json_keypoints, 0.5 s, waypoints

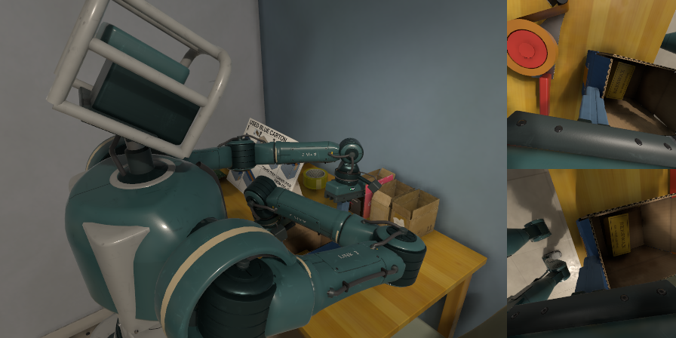R 325 48 156, 23 6 -97, 97 -9 23, 0. L 543 31 155, -18 -6 -98, -98 9 18, 0. Base. Camera -82 -497 756, 48 74 -46, 82 -57 -7
{"right": {"points": [296.5, 40.8, 272.4, 314.8, 48.4, 153.6, 334.2, 46.7, 158.2]}, "left": {"points": [565.4, 38.5, 272.8, 533.6, 31.6, 156.8, 553.2, 29.8, 153.3]}, "base": [0.0, 0.0, 0.000]}

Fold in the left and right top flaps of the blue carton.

{"right": {"points": [328.7, 42.3, 251.2, 349.9, 49.7, 132.9, 369.2, 48.0, 137.9]}, "left": {"points": [537.6, 36.3, 249.4, 499.3, 29.4, 135.4, 518.9, 27.6, 130.8]}, "base": [0.1, 0.1, 0.000]}
